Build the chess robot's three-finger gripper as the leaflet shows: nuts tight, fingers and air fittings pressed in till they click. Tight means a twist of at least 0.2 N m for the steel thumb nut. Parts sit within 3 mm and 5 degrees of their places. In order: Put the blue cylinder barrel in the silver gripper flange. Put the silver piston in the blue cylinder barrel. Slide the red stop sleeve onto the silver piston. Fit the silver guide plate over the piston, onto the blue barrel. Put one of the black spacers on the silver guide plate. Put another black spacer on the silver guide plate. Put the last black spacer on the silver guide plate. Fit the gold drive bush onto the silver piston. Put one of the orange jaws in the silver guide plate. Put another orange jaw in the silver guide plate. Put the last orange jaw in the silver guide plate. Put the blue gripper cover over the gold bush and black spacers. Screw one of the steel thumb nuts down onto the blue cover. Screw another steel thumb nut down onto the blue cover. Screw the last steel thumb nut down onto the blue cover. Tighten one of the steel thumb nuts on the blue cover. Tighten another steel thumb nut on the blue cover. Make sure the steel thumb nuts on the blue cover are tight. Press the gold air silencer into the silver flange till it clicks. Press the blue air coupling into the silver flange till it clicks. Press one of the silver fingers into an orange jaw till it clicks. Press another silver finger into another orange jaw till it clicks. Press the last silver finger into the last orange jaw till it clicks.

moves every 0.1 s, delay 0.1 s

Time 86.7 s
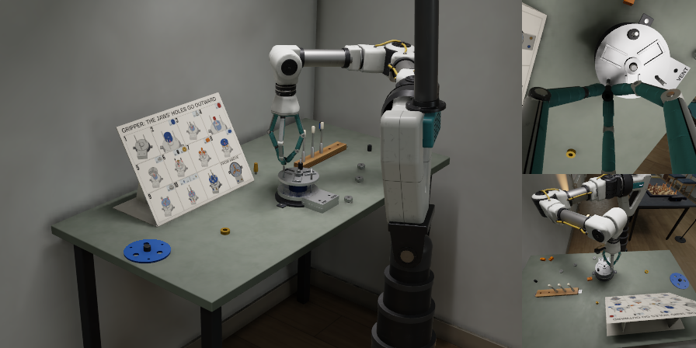C523 R519726805500600499572500431009t500488699i509505698m490505699e603657832

R500505499
R500506499
R500506499
R501506498i491491496
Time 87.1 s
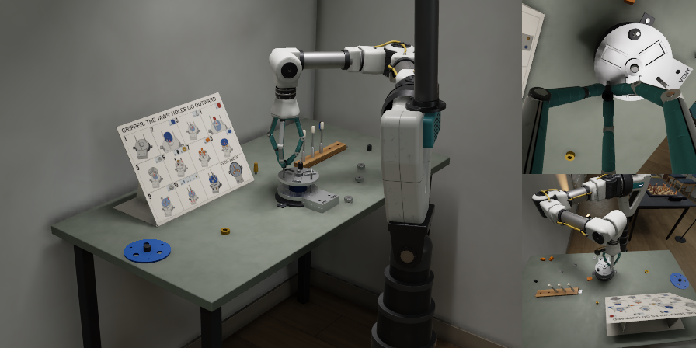C523 R519728806500600499572500431009t500488699i509505698m490505699e603658832

R501505498
R501505499
R500505499
R500505499
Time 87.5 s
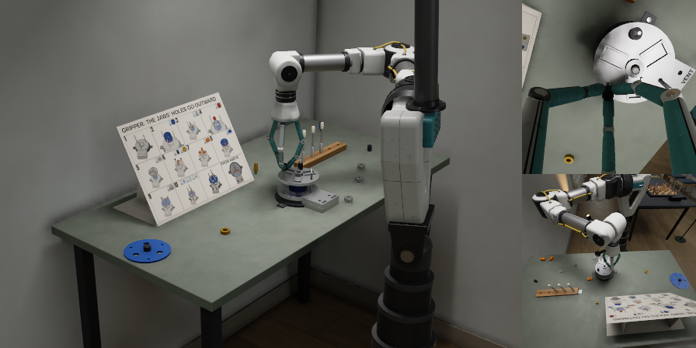C523 R519731805500600499572500431009t500488699i509504699m490505698e604658832

R500505499
R501506499
R501506498
R501506498
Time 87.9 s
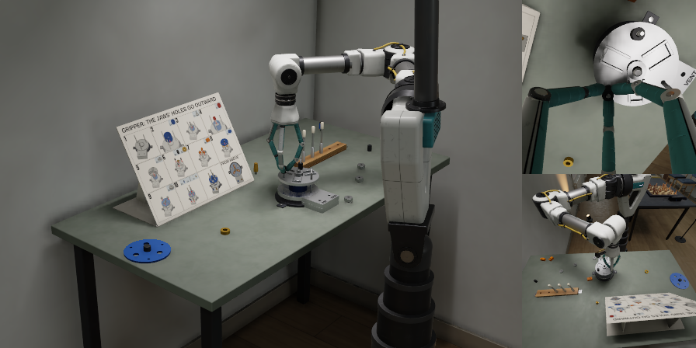C523 R519733806500600499572500431009t500488699i509504699m490505698e603659832

R501505498
R501505499
R501505499
R500506499
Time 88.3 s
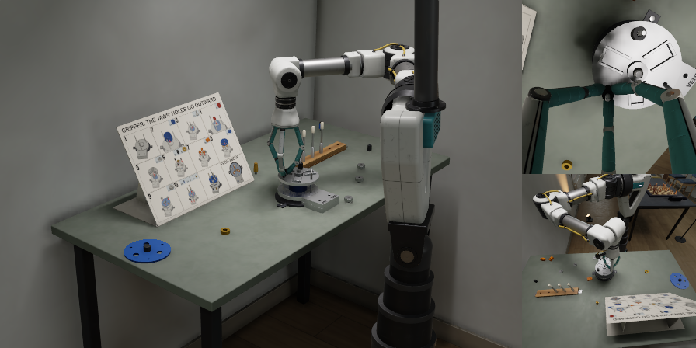C523 R519735805500600499572500431009t500488699i509504699m490505698e603659832

hold
R500502499
R501501499
hold
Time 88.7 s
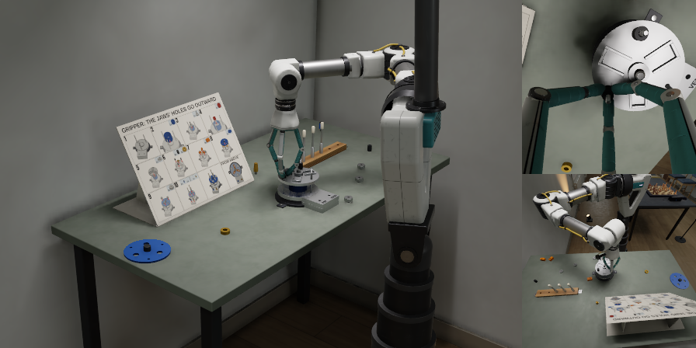C523 R519736805500600499572500431009t500488699i509504699m490505698e603660832

hold
R500499499
hold
hold
hold
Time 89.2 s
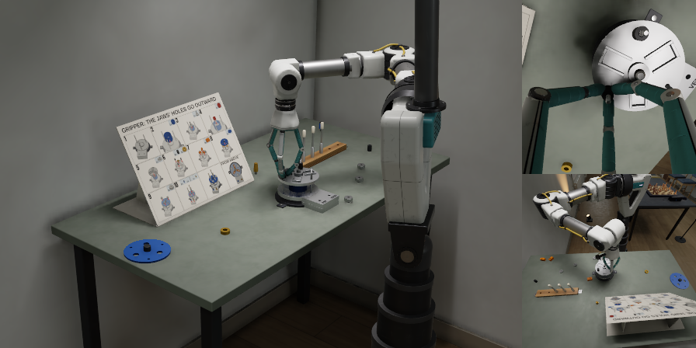C523 R519736805500600499572500431009t500488699i509505699m490505698e603660832

Rt500508497i491492496m509493496
Rt500503499i496497499m504497499
Rt500499500i501500500m499500500
Rt500499500i501501500m499501500
Rt500498500i502501500m498501500
R501499499t500498500i502501500m498501500
Rt500497500i503501500m497501500
Ri504502500m497502500
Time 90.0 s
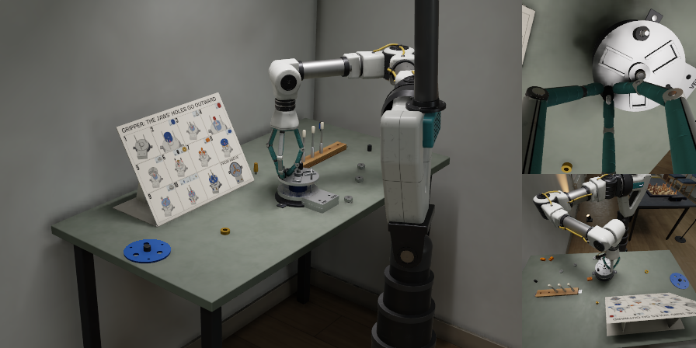C523 R519737805500600499572500431015t500485699i512506699m488506699e603660832

Rt500498500i503502500m497502500
Rt500498501
Ri501501501m499501501
R501492498
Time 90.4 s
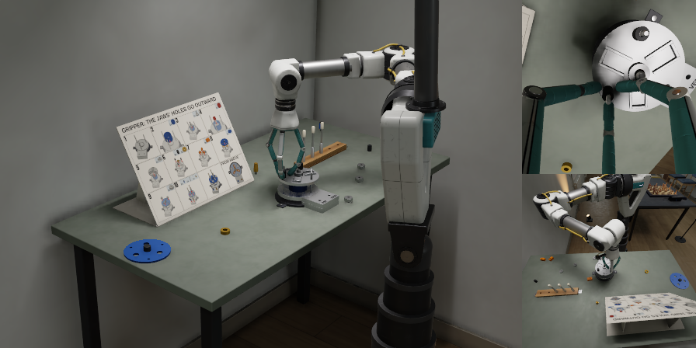C523 R519737806500600499572500431023t500482699i515508699m484509699e603660832

R501482499i501501500
R504468503
R508458509
R518461521
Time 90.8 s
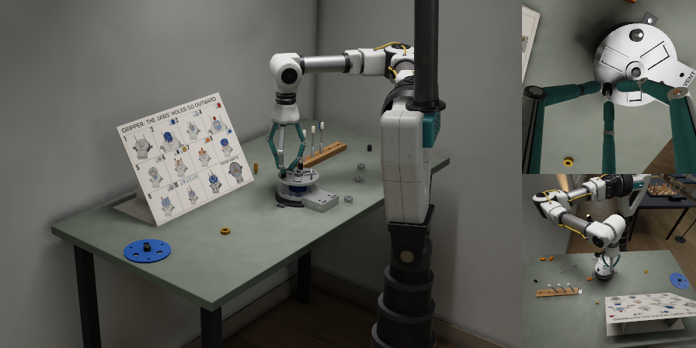C523 R519730806500600499572500431025t500481700i516509699m484509700e604659832

R527473534
R535489544
R538501549
R539509550
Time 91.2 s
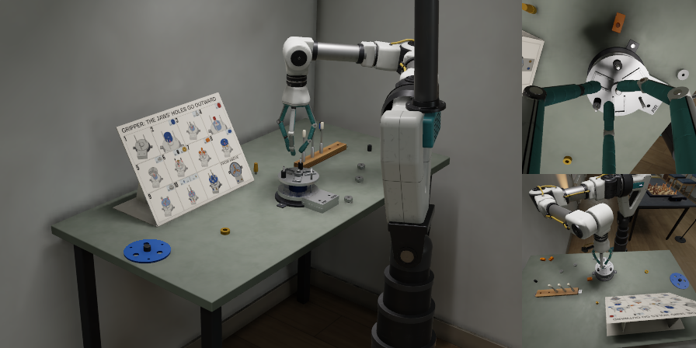C523 R528722818500600499572500431025t500481700i517509699m484509700e614656831

R538511550
R538512550
R538512550
R539512550e531499490
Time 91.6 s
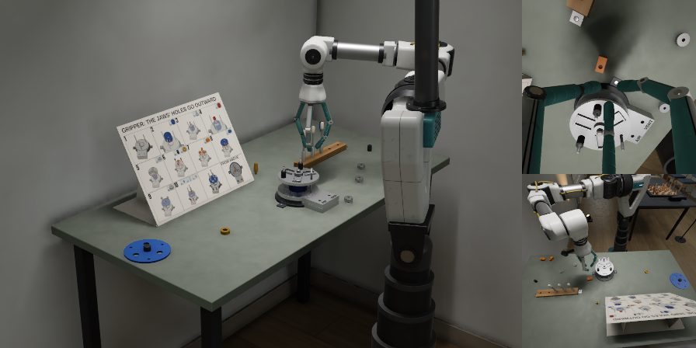C523 R542726835500600499572499431025t500481700i517509699m484509700e629655828

R539512550e527501490
R538512550
R539513550
R538512550
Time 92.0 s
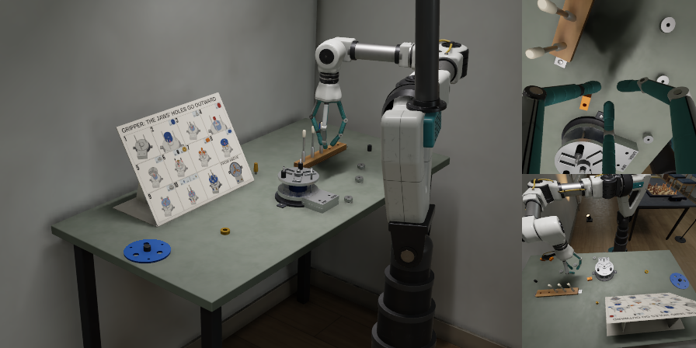C523 R555731853500600499572499431025t500481700i517509699m484509700e639655824

R539512550
R539512550
R539512550
R538512550
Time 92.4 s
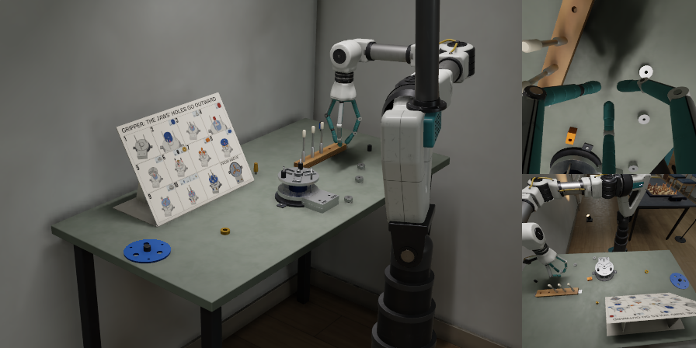C523 R569736870500600499572499431025t500481700i517509699m484509700e643654822

R538511550e496505502
R538512550
R538512550
R537512548
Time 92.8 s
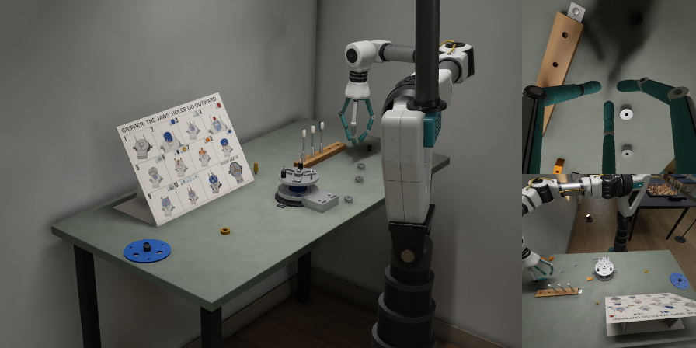C523 R582740888500600499572499431025t500481700i517509699m484509700e643655822

R536513546
R530513538
R523514529
R514510517
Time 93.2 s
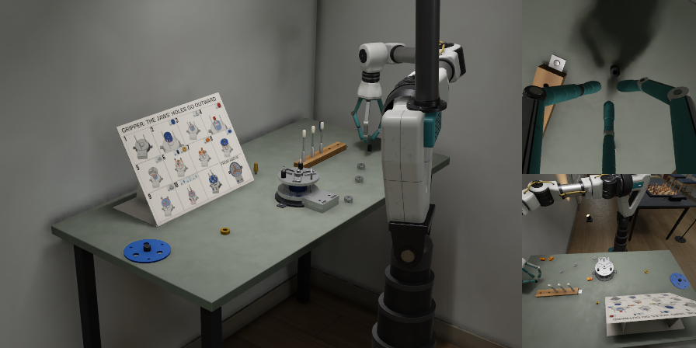C523 R594746903500600498572499431025t500481700i517509699m484509700e636656825

hold
hold
hold
R501498498501500500500
